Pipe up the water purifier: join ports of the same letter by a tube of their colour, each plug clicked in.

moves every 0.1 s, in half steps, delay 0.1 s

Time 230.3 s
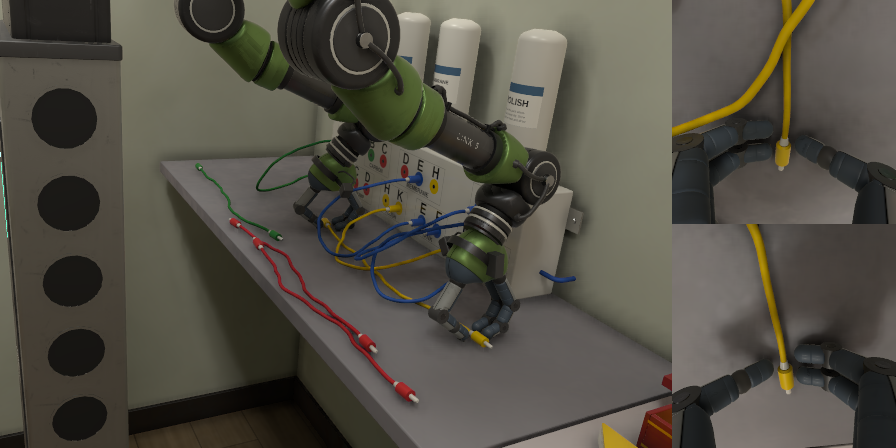C519 R555603452508599491588497547019t500482629i512518631m488518631e500506429 L504603549500599513404504474019t500518628i512482631m488482630e449506524

Ri500495500m500495500 Li500505500
Rt500504501i500495500m500495500 L500504500t500496501i500505500m500505500
Rt500504501i500495500m500495500 Lt500496501i500505500m500505500
Rt500499501i500495500m500500499 L500504500t500499501i500505500m500500501
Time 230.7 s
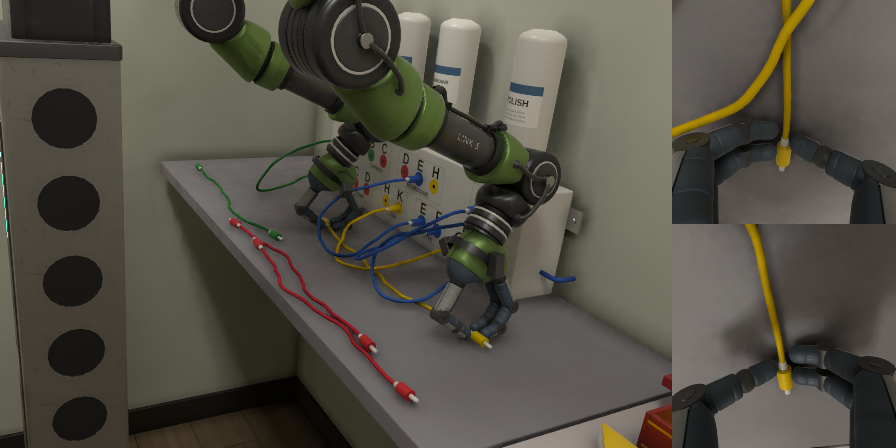C519 R555603452508599491588497547010t500486628i512512630m488513631e500506429 L504603549500599512404503474010t500514628i512487630m488487630e449506524

Ri500495500m500500499 Lt500502501i500505500m500499500
Ri500495500 Li500505500
Ri500495500 Li500505500
Ri500495500 Li500505500
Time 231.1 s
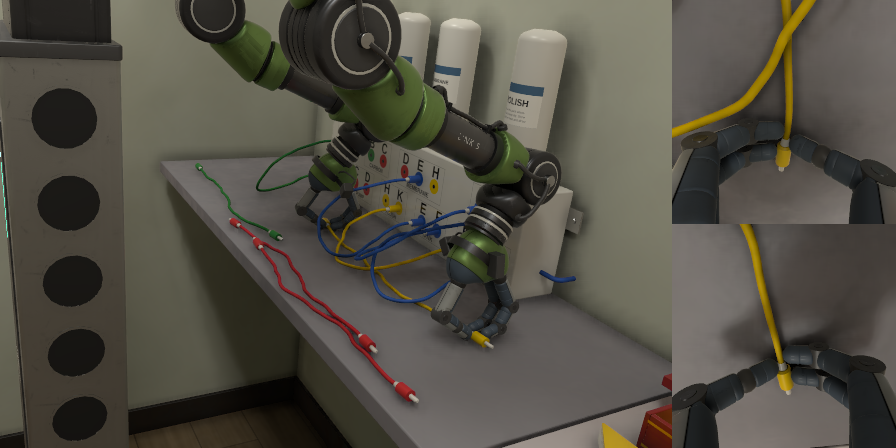C519 R556603452508599491588497547007t500486628i512507630m488513631e500506429 L504603549500599512404503474007t500513628i512492630m488487631e449506524

Ri500495500 Li500505500
Rt500499501i500495500 Li500505500
Rt500502500i500498499m500498499 Lt500501501i500502500
Rt500507496i500495496m500494497 Lt500496499i500503498m500505498
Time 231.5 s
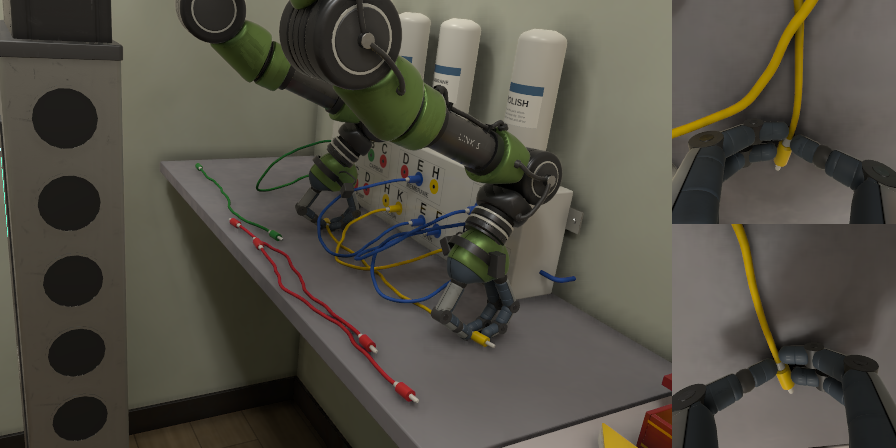C519 R556603452509599491588497547006t500485629i512504631m488513631e501506429 L504603549500599512404504474006t500514628i512496631m488487631e449506524

Rt500512493i500492494m500490495 Lt500491495i500506496m500508496
Rt500512492i500491494m500490495 Lt500488492i500509494m500511494
Rt500511493 Lt500488493
hold
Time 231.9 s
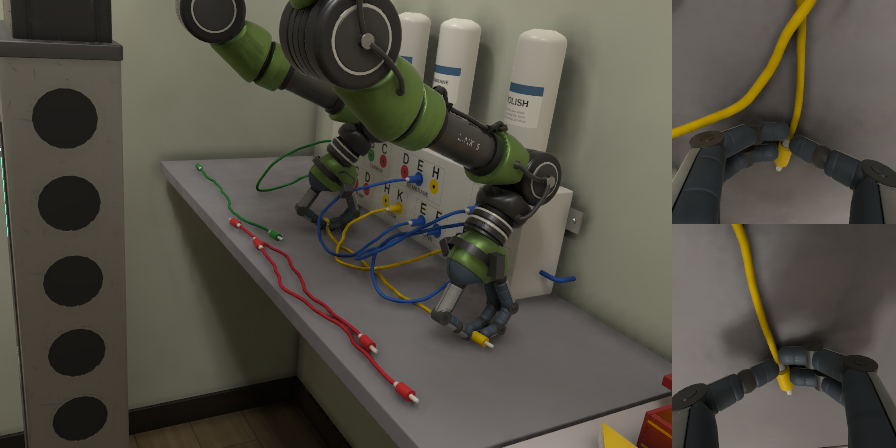C519 R556604452509599491588497547003t500487627i512503629m488511630e500506429 L504604549500599512404504474003t500513627i512496630m488489630e449506524

Lt500489494
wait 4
R496500498
R496496498 L498498499
R496480500 L497480497
R497462501t500507497i500494497m500494497 L497462497
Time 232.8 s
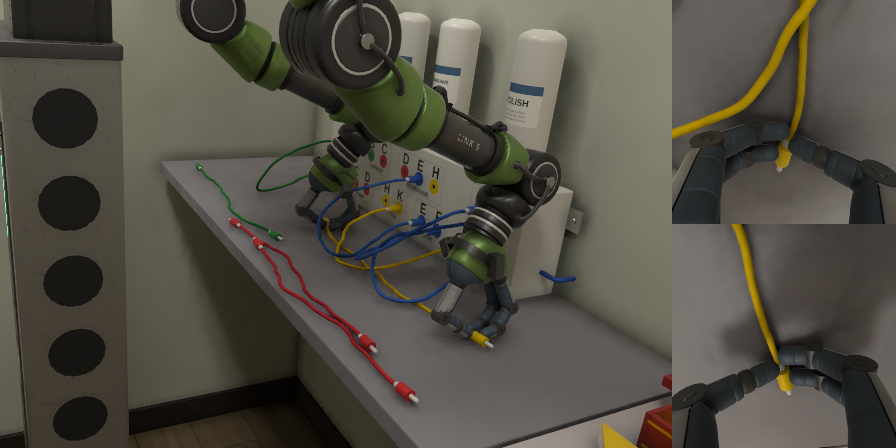C519 R556604452509599491588497547003t500488627i512503629m488511630e500506429 L504604549500599512404504474003t500513627i512496629m488489630e449506524

R497456501t500504499i500497499m500497499 L499456497t500493496i500507496m500506497
R497462501 L497462497t500496498i500504498m500503498
R496476500i500496498m500496498 L499476497
Lt500496498
